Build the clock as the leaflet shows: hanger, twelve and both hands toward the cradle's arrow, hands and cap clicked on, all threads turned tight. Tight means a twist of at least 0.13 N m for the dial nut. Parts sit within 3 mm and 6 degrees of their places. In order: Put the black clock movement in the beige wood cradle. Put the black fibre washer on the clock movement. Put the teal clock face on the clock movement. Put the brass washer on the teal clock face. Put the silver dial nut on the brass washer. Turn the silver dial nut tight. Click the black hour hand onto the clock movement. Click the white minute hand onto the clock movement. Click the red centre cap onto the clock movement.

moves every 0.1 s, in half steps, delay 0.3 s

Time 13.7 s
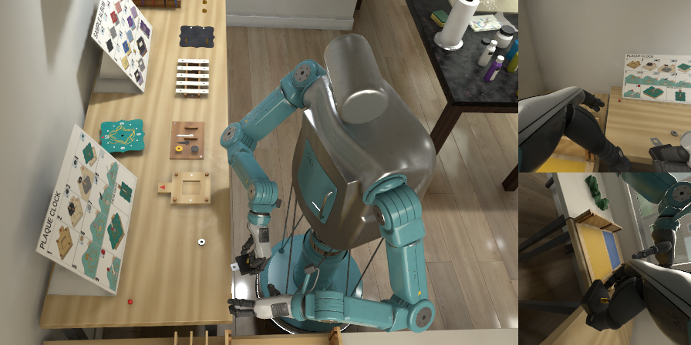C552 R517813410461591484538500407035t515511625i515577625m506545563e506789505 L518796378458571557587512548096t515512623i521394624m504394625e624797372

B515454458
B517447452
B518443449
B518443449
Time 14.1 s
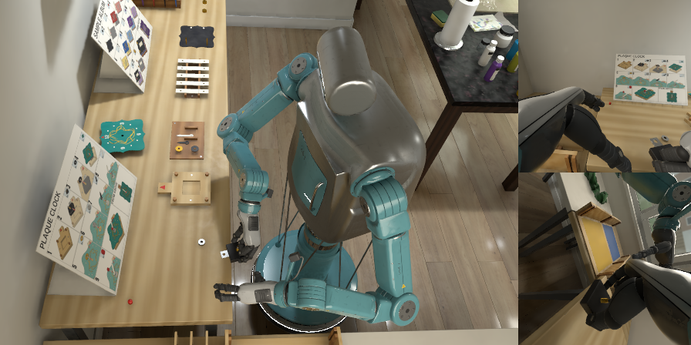C552 R506813423460591487532500405035t515511625i515577625m506545563e501789518 L506796390462571559590513543096t515512623i521394624m504394625e611797378

B517446452
B515452457
B513460464
Rt500515498m500500499 B510471473
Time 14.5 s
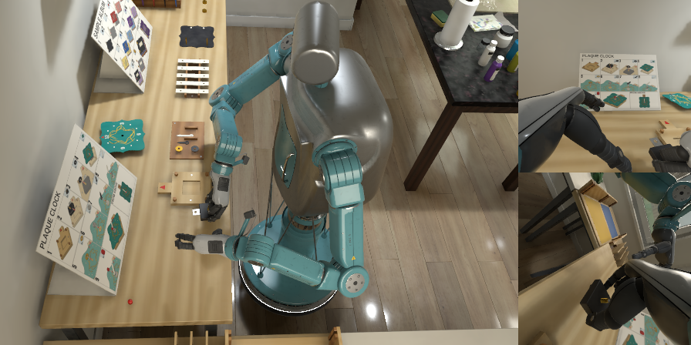C552 R483813458458591493517500401035t515511625i515577625m506545563e493789553 L477796426472571564595512528096t515512623i521394624m504394625e580797397

B505484485
hold
hold
hold
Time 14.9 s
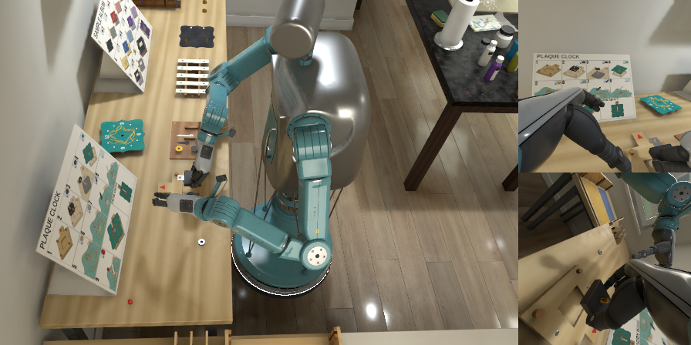C552 R470813486458591497505500400035t515511625i515577625m506545563e491789579 L460796455479571567598512517096t515512623i521394624m504394625e559797415

hold
hold
hold
L500500500
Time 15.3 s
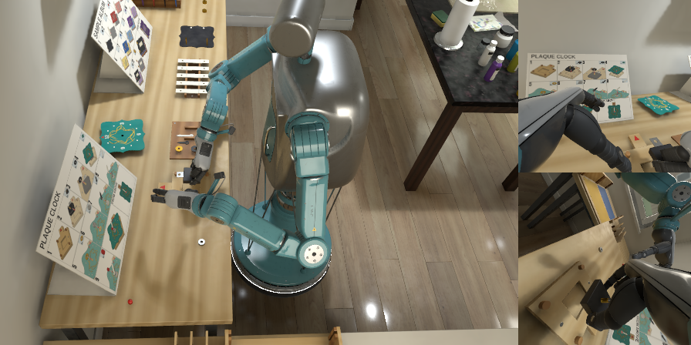C552 R470813487458591498505500400034t515512624i515577625m506545563e491789580 L460796456479571567598512517096t515512623i521394624m504394625e558797416

hold
hold
hold
R498538493 L522548503510510492500
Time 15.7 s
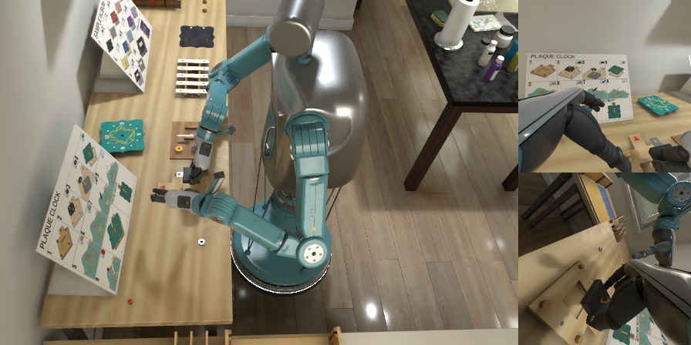C552 R470813487458591498505500400034t515512624i515577625m506545563e491789580 L460796456479571567598512517096t515512623i521394624m504394625e558797416

R497570489500498500500 L544596507520518484500
R499554494 L544608505522516485500
R499518498 L532592504515512489500
R500502500 L518556502508506494500
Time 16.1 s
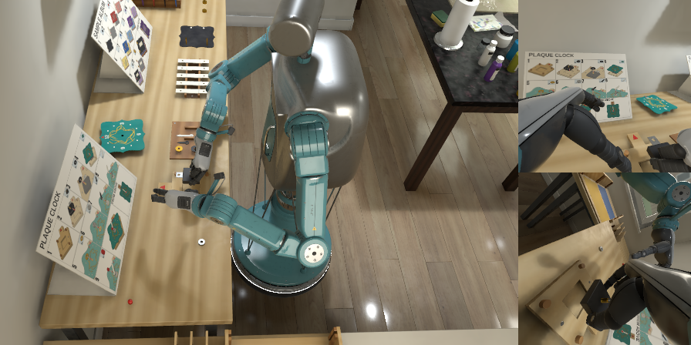C552 R469816487458591498504500400034t515512624i515577625m506545563e492790580 L462799457483570570598510514096t515512623i521394624m504394625e560797416

hold
hold
hold
hold
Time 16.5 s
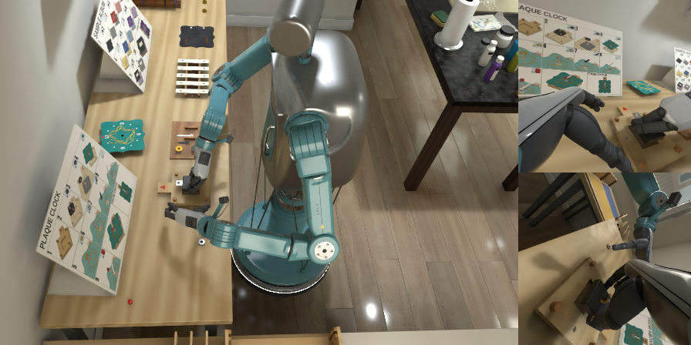C552 R469823486458591498505500400034t515512624i515577625m506545563e494792581 L469817458495561579600501506096t515512623i521394624m504394625e568798419

R499504498500500498500
R499508498503500497500
R499508498
R500508500
R500508500
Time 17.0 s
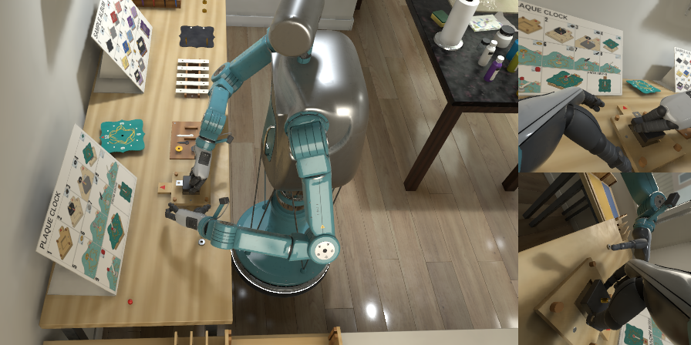C552 R469823486458591498505500400034t515512624i515577625m506545563e494792580 L469818458495562579600500506096t515512623i521394624m504394625e568798419

R500506500
R500506500
R500506500
R500506500
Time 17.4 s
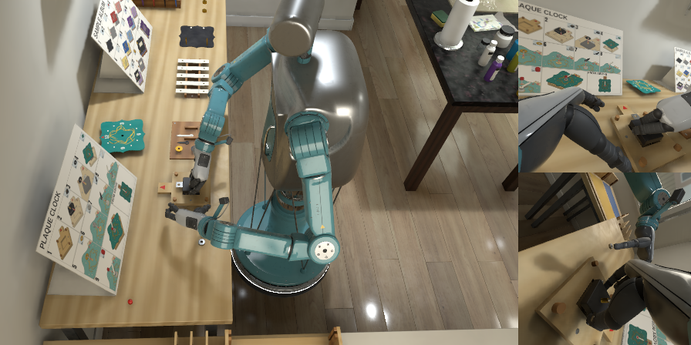C552 R469825485459591499505501400034t515512624i515577625m506545563e494792580 L469818458495562579600500506096t515512623i521394624m504394625e568798419

R500504500
R500506500
R500500500
hold
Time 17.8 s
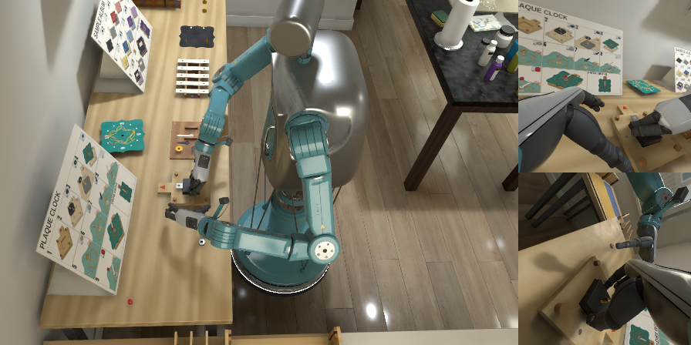C552 R469826485459591499505501400034t515512624i515577625m506545563e494793580 L469818458495562579600500506096t515512623i521394624m504394625e568798419

hold
hold
hold
hold
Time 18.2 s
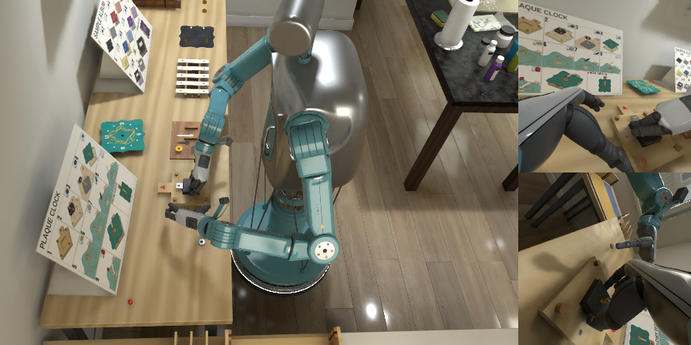C552 R469826485459591499505501400034t515512624i515577625m506545563e494793580 L469818458495562579600500506096t515512623i521394624m504394625e568798419

Rt500513499i502487498
Rt500506500i501494500
Rt500499500i500501500
Rt500499500
Rt500499500i500502500
Rt500498500i500502500
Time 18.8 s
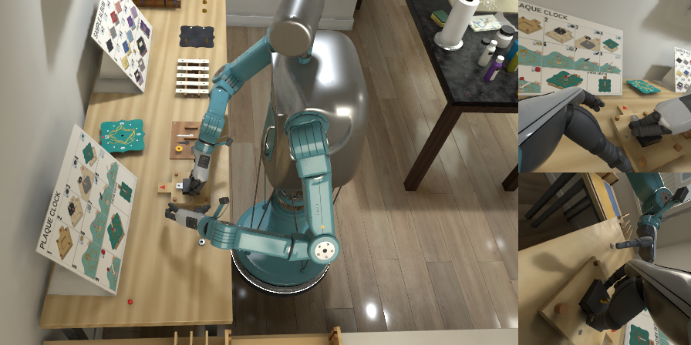C552 R469826485459591499505501400035t515511624i515577625m506545563e494793580 L469818458495562579600500506096t515512623i521394624m504394625e568798419

Rt500496500i500504500
Ri500508500m500499505
Rt500499500i500508500m500499506
Rt501501500i501506500m500500506
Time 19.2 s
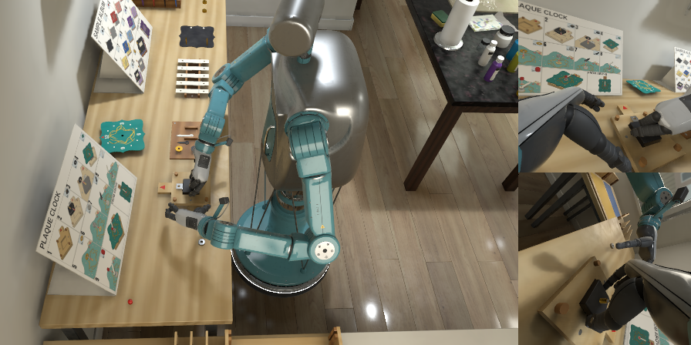C552 R469826485459591499505501400039t515509624i515580625m506545563e494793580 L469818458495562579600500506096t515512623i521394624m504394625e568798419

Rt500502500i501502500m500500506
Ri500499500m500500505
Ri500498500m500499504
hold
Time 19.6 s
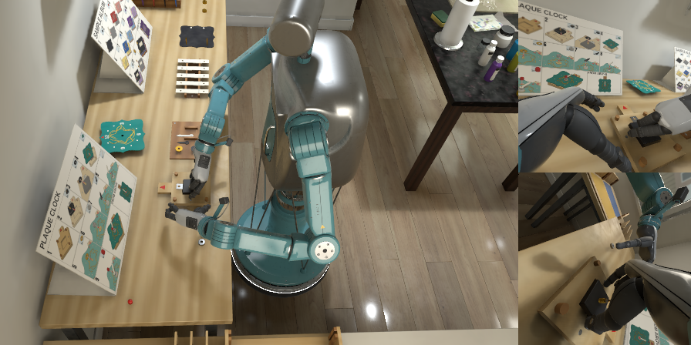C552 R469826485459591499505501400044t515507624i515588625m506544569e494793580 L469818458495562579600500506096t515512623i521394624m504394625e568798419

Rm500500501
Ri500499500m500500501
R500480500i500498500
R500452500
R500454500i500499500
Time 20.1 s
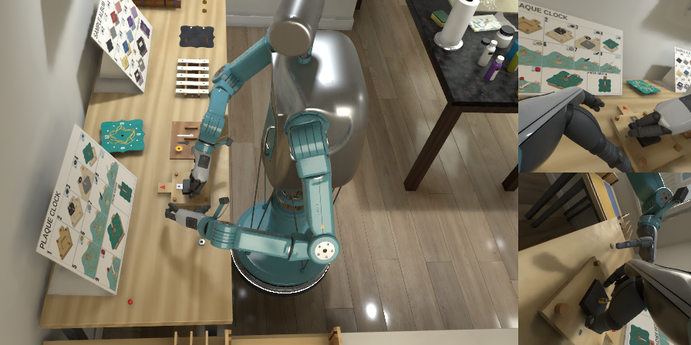C552 R469826485459591499505501400042t515508624i515586625m506543574e494793580 L469818458495562579600500506096t515512623i521394624m504394625e568798419

R500480500
R500496500i500501500
hold
hold
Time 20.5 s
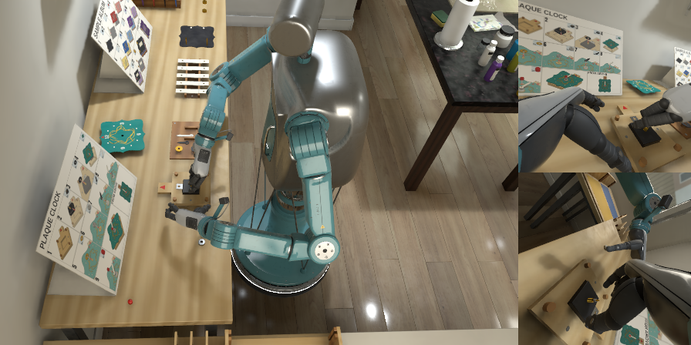C552 R469819485459591499505501400041t515508624i515585625m506543574e492791579 L469818458495562579600500506096t515512623i521394624m504394625e568798419

Rt500499500i500502500
Rt500494501i500507501
Rt500487500i500514500
Rt501483499i501514499
Rt501486498i501512498
Ri500507498
Ri500504499
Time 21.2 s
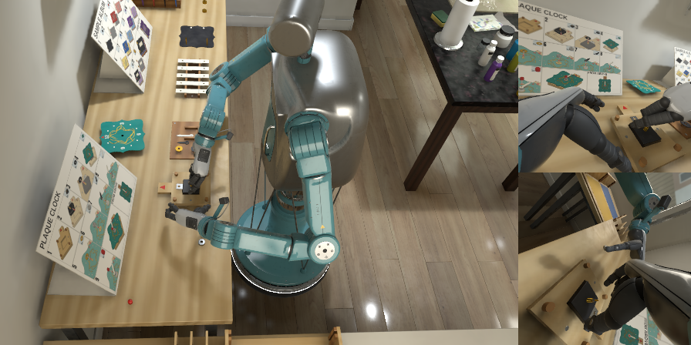C552 R469819485459591499505501400051t515502625i515593626m506543574e492790579 L469818458495562579600500506096t515512623i521394624m504394625e568798419

hold
hold
R499470504t500505501i500499500
R499446512499506498500t500510501i500494502
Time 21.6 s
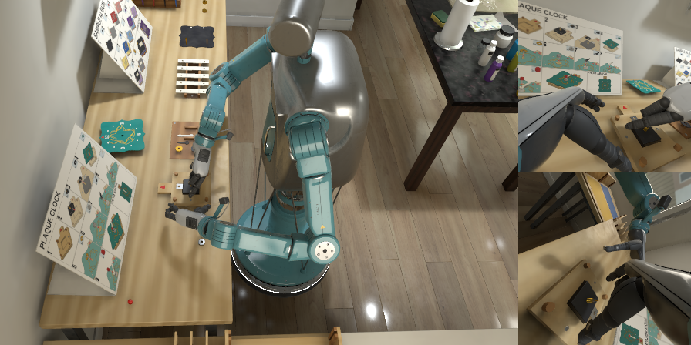C552 R469819486459591499505501400071t516488623i515606624m506543574e492790579 L469818458495562579600500506096t515512623i521394624m504394625e568798419

R498456543497526489500t500514501i500489502
R495480573495546478500t500512497i500485499
R492494591494556472500t500511492i500488497
R491498595494558472500t500512484i500491491
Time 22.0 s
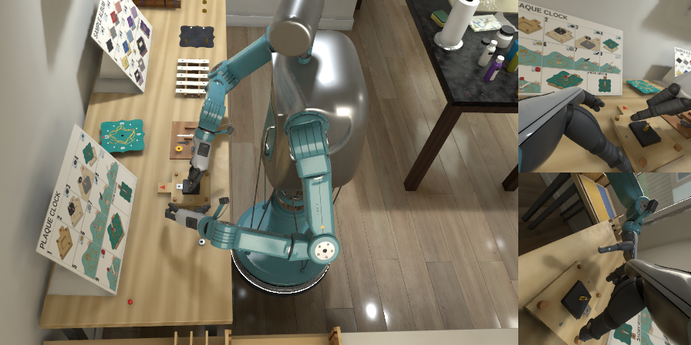C552 R469812488461592500501500400062t516495624i515603625m506543574e490789579 L469818458495562579600500506096t515512623i521394624m504394625e568798419

R493500597490558473500t500510485i500490484
R494502599486560474500t500511490i500489486
R493508595485558476500t500505496i501490491
R494516583487552478500t500503498i500497497
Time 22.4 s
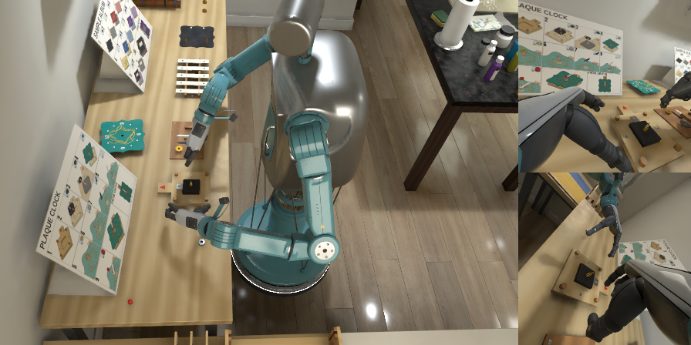C552 R468811507481598507462499408037t516512614i516585620m506543574e495793589 L469818458495562579600500506096t515512623i521394624m504394625e568798419

R497536553493534488500t500502499i500497499
R498552524i500498499m500500499
R500552508t500501500i500498500m500501500
R500542502
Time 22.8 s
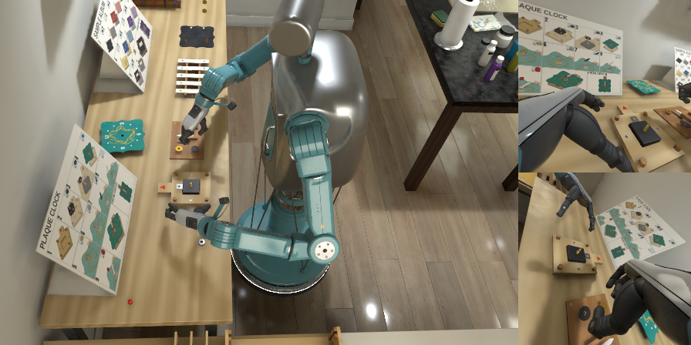C552 R468813526499600499429499430025t516519607i516575608m506543574e505797603 L469818458495562579600500506096t515512623i521394624m504394625e568798419

R500524500t501503499i501496499m500500498
Rt500499500i500499500m500499500
Rt501500500i500501500m500500501
R500500500t500499501
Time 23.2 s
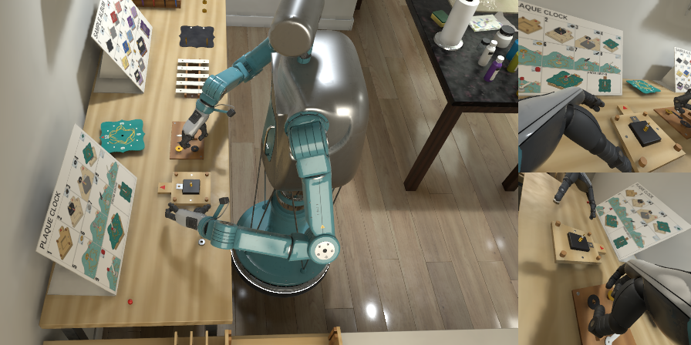C552 R468823527500600500427500432023t516520606i517573607m506544574e512799607 L469818458495562579600500506096t515512623i521394624m504394625e568798419

R500502500
R498514500
R498526501
R498530501
R500526500
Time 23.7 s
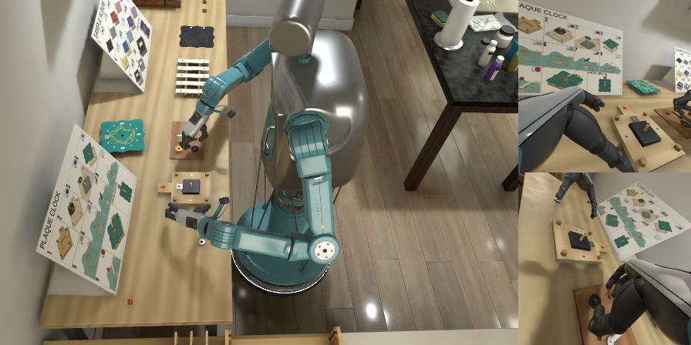C552 R468824527500600500427500432023t517521607i517573607m506544575e512800607 L469818458495562579600500506096t515512623i521394624m504394625e568798419

R500516500500498498500
hold
R500500500500500500500
hold
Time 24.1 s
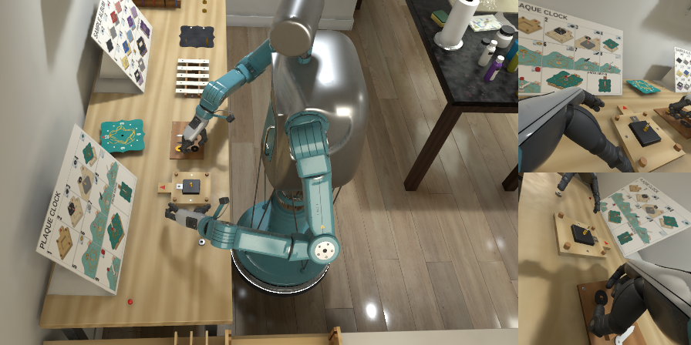C552 R467830528500600500427500432023t517521607i517573607m506544575e514801608 L469818458495562579600500506096t515512623i521394624m504394625e568798419

hold
Rt500503499i500498500
Rt501505499i501495500
hold
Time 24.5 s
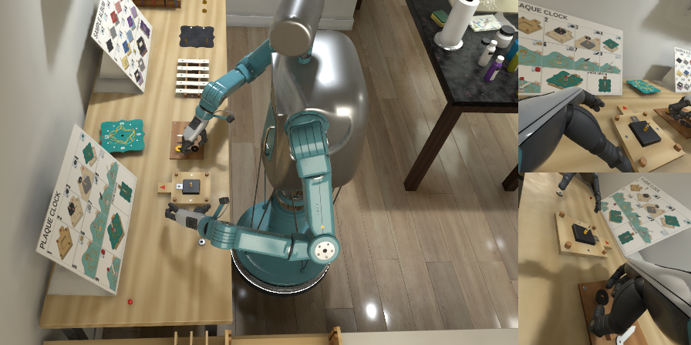C552 R467830528500600500427500431023t517521607i517573607m506544575e514801608 L469818458495562579600500506096t515512623i521394624m504394625e568798419

Ri500496500
Rt500502500i500496500
Ri500496500
Rt500502500i501496500
Rt500503500i500496500
Rt500504500i500496500
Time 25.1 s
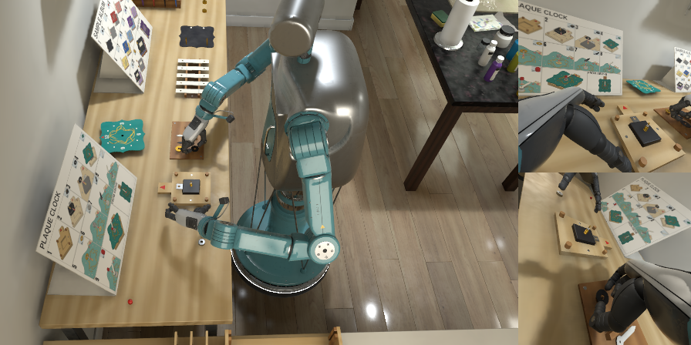C552 R467830528500600500427500431015t517526606i517567607m506544575e515801608 L469818458495562579600500506096t515512623i521394624m504394625e568798419

Rt500501499i500499499m500500499
Rt501503498i501497498m500500497
Ri501496498
R500500500t501504499m500500497
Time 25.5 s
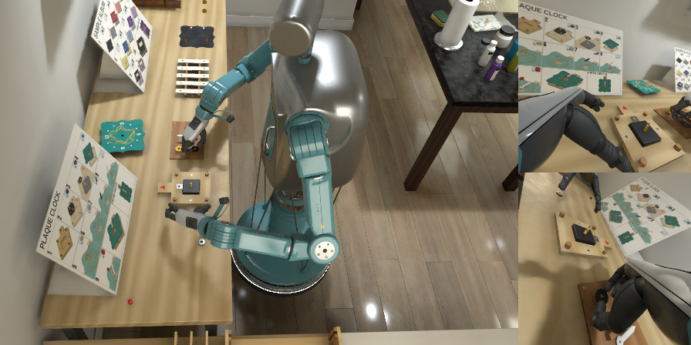C552 R467830528500600500427500431012t517527607i518564608m506544575e514801608 L469818458495562579600500506096t515512623i521394624m504394625e568798419

Ri501494498m500500497
Rm500500497
Rm500500497
hold
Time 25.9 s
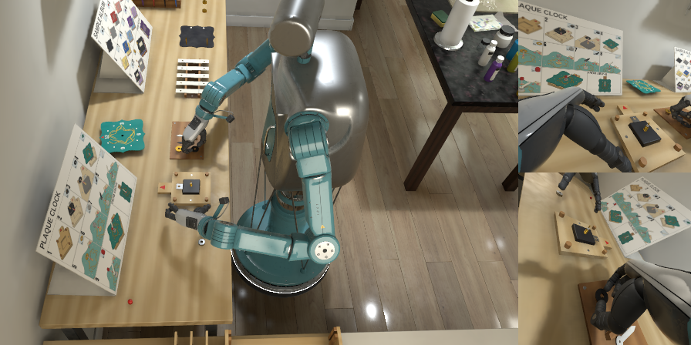C552 R467830528500600500427500431011t517528606i518565608m506544572e514801608 L469818458495562579600500506096t515512623i521394624m504394625e568798419

R500500500m500500497
R500496500
R500488498m500500497
R501468488
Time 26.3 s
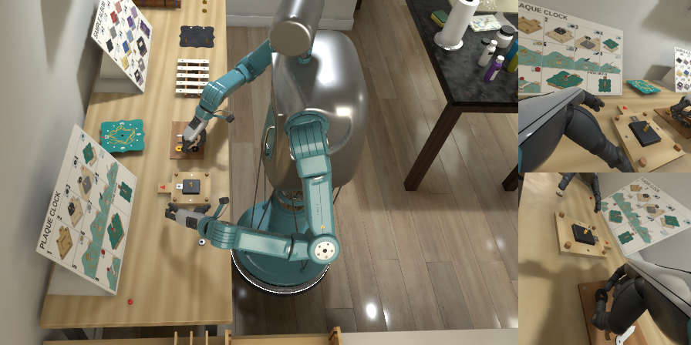C552 R467830528500600500427500431011t517528607i518564608m506544568e514801608 L469818458495562579600500506096t515512623i521394624m504394625e568798419

R500450473m500500497
R499458438
R499476403
R501484385
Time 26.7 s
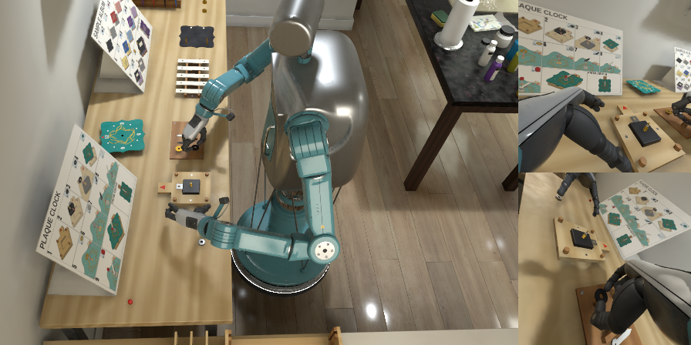C552 R468825526500600500427500431011t517528607i518564608m506544565e513800607 L469818458495562579600500506096t515512623i521394624m504394625e568798419

R502484383
R501484385
R501486393e472474413
R501504428e472474454
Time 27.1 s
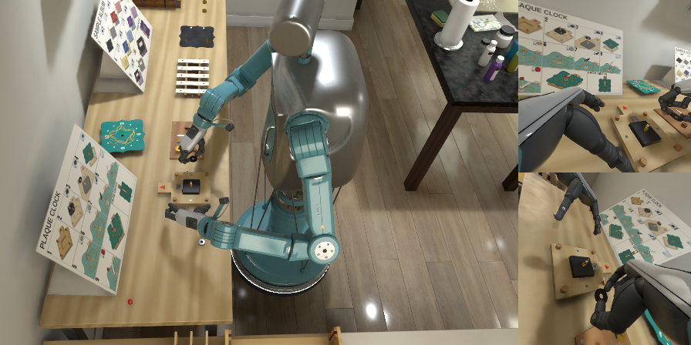C552 R468819505501600500427501431011t518528607i518564608m506544563e506801589 L469818458495562579600500506096t515512623i521394624m504394625e568798419

R500520467e486488488
R500520492498500501500
hold
hold
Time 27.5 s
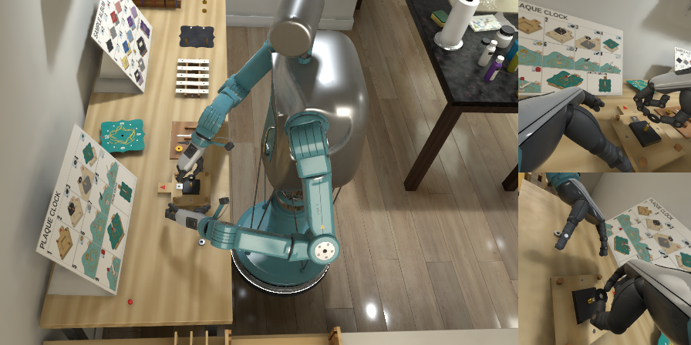C552 R468819487500600501427501431011t518528607i518564608m506544563e500796570 L469818458495562579600500506096t515512623i521394624m504394625e568798419

R500500500
hold
R500502502
R497506505
R497510505
R500512502
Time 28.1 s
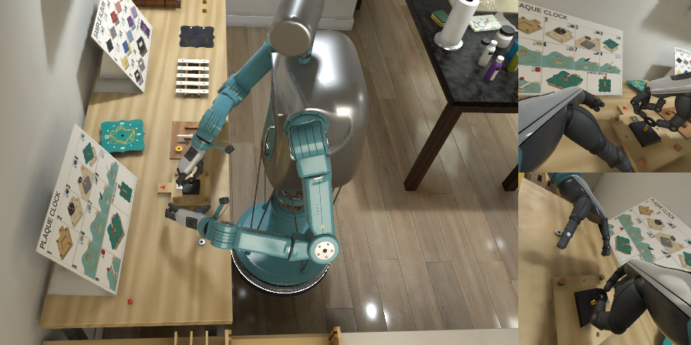C552 R468821486500600500427500431011t518528607i518564608m506544563e500796571 L469818458495562579600500506096t515512623i521394624m504394625e568798419

R500512500
R500510500
R500508500
R500508500
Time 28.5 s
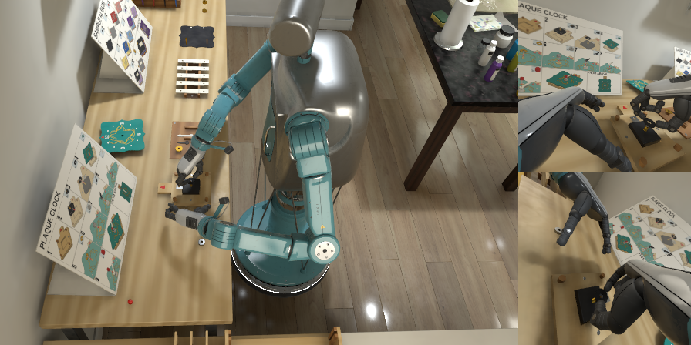C552 R467822487500600500427500431011t518528607i518564608m506544563e500797571 L469818458495562579600500506096t515512623i521394624m504394625e568798419

R500508500
R500506500
R500506500
R500508500
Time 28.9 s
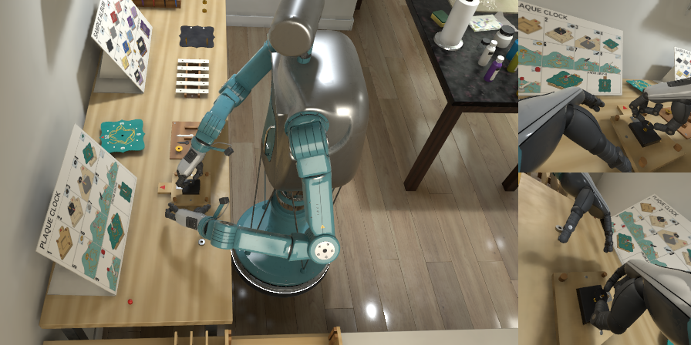C552 R467824487500600500427500431011t518528607i518564608m506544563e501797572 L469818458495562579600500506096t515512623i521394624m504394625e568798419

R500510500
R500512500
R500512500
R500508500
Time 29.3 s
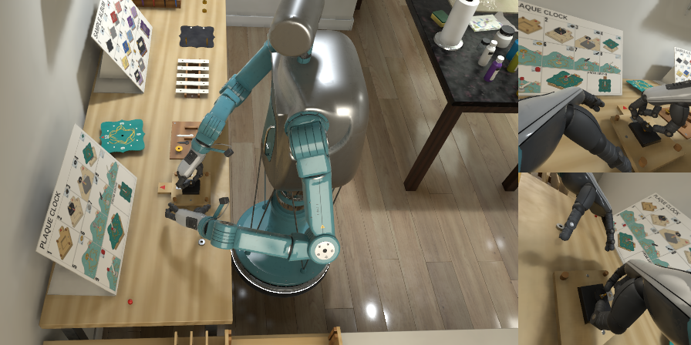C552 R467826487500600500427500431011t518528607i518564608m506544563e501798572 L469818458495562579600500506096t515512623i521394624m504394625e568798419

R500504500
hold
hold
hold
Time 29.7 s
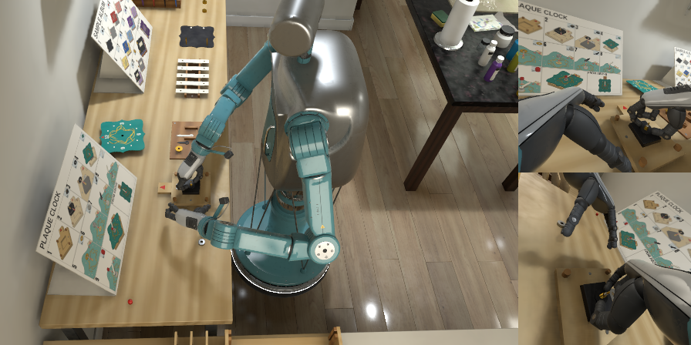C552 R467828487500600500427500431011t518528607i518564608m506544563e502798572 L469818458495562579600500506096t515512623i521394624m504394625e568798419

Rt500502499i500498499
Rt499500500i500499500
Rt500499500i500501500
Rt500498500i500502500
Rt500497500i500503500
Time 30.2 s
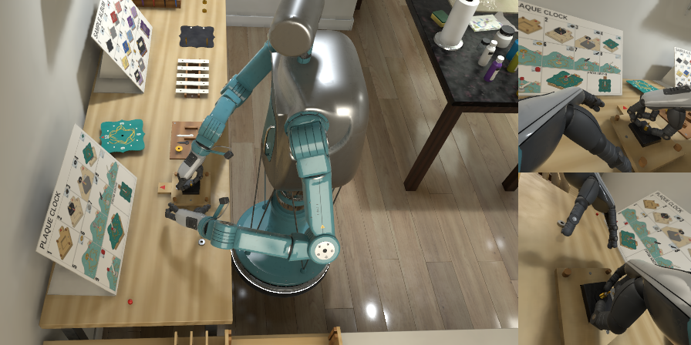C552 R467828487500600500427500431011t518528607i518564608m506544563e502798572 L469818458495562579600500506096t515512623i521394624m504394625e568798419

Rt500497500i500505500m500499505
Ri499504500m500500506
Rm500500506
Rm500500506
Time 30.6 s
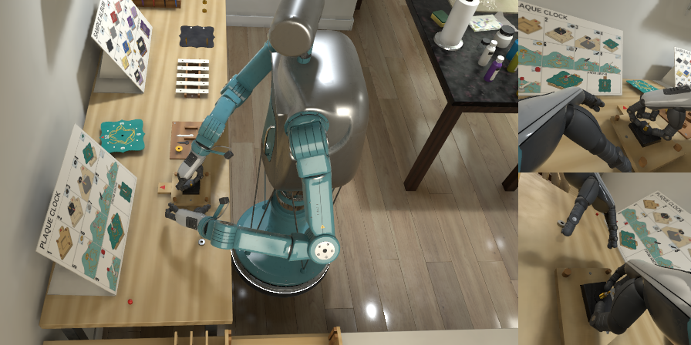C552 R467828487500600500427500431015t517526607i518566608m506544563e502798572 L469818458495562579600500506096t515512623i521394624m504394625e568798419

Rm500500505
Rm500500504
hold
hold
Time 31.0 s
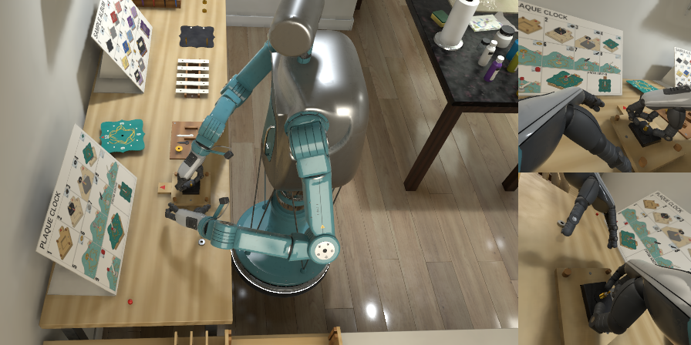C552 R467828487500600500427500431017t517524607i517570608m506543571e502798572 L469818458495562579600500506096t515512623i521394624m504394625e568798419

Rm500500501 Lm500501500
Rt500500499 Li498500500m500515500
Li496500500m500547485
Li495500500m501555465
Lm502543453
Li498500500m502519463
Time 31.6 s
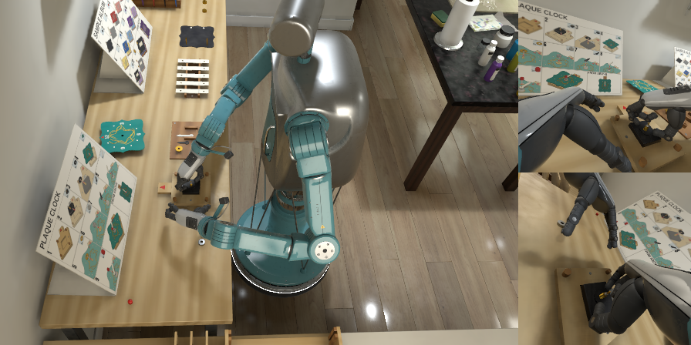C552 R467828487500600500427500431018t517524607i517570608m506543574e502798572 L469818458495562579600500506096t515512623i521394624m504397625e568798419

hold
hold
hold
R497470503t499495500i500505499 L490492524494498499500t500495501i499505501
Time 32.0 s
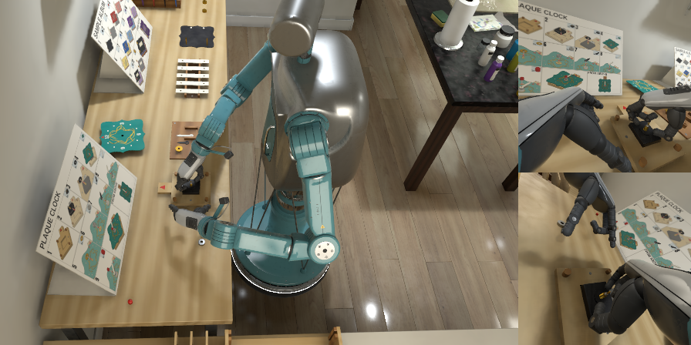C552 R467828487500600500427500431018t517524606i517570608m506543574e502798572 L469818458495562579600500506072t515512623i516396624m506455580e568798419

R489444512500502500500t498490504i498511503 L478488550488498499500t500489501i500511501
R461454542499510498500t497485511i498516511 L464490580482498498500t500492502i500507502
R431482572499516498500t499485516i499517517 L455494602476496498500t500483502i500515502m500500498e426540550
R417494589499520498500t501485514i500514513 L448494613474494498500t500497500i500502500m500499500e412546573
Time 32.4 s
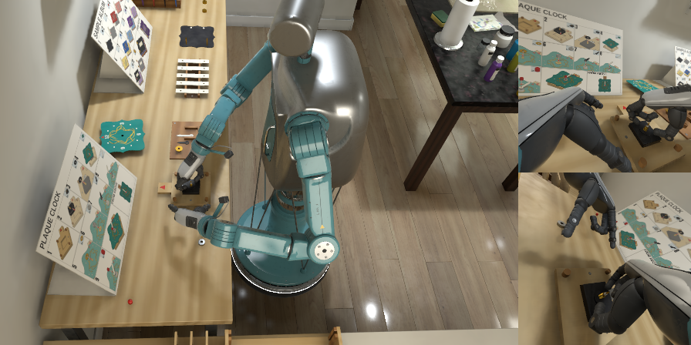C552 R467826487500600500427500431019t517523606i517571608m506543574e502798572 L469817460495563578600500506070t515511623i515396624m506457574e567798419

R414498592497520497500t503490508 L448494613472494497500t500491501i500509501m500500499e405540586
R414500590496520499500t500496502 L450496611471496499500t500506499i500495499m500500501
R414500590498520500500t500498500 L448496613471496499500t500497500i500504500m500501500
R414500590499520498500 L444496612472494497500t500486500i500514500m500500497e389490568
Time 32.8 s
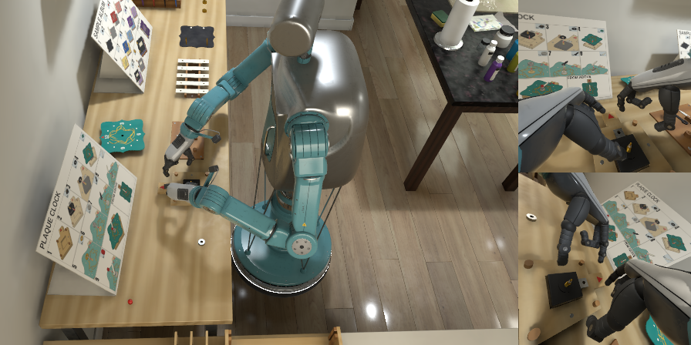C552 R455820500501600498421500439048t516505622i515592624m506543574e498796580 L460816480495575566600499509048t515496626i515410627m506457573e552805429

R414500590497520497500t499498500 L439496607472494497500t500502500i500498500m500500501e371464539
R414500590496520499500 L421498586470496497500t500507499i500492499m500500501e358442527
R416500591496520499500t499500500 L402498563470496497500m500500502e359422531
R416500591498520500500 L387498534470494497500e380418543
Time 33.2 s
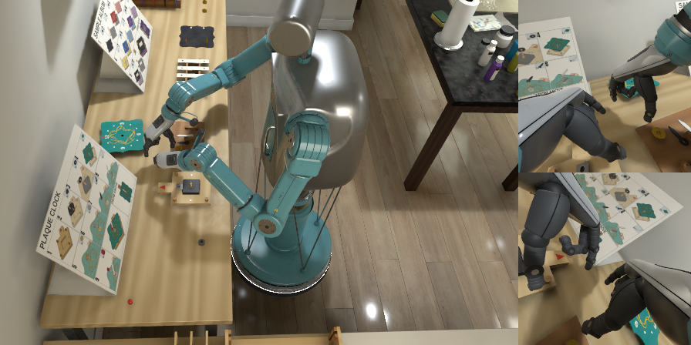C552 R436820519502600496412500452054t516500624i515594625m506543574e495793591 L448816504495587549599499512043t515494626i515414627m506457573e530808447

R417500589498520500500 L382498510472494495500e408422556
R417498587496520501500 L385502501474494496500e427426564
R420498585496520501500 L393508499478496497500e437420563
R435504571498516500500 L431520498486498499500e460442538
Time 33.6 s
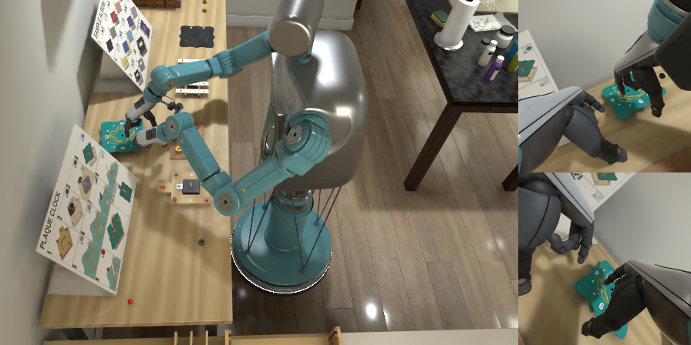C552 R418820539503600493406500465055t515499624i515594625m506543574e492788598 L428816517495596528599500516054t515500625i515406626m506457574e501793455

R455508549500510500500 L472530495e484474508
R478508523 L495526495e495498495
R492502506500502502500 L499512496
hold
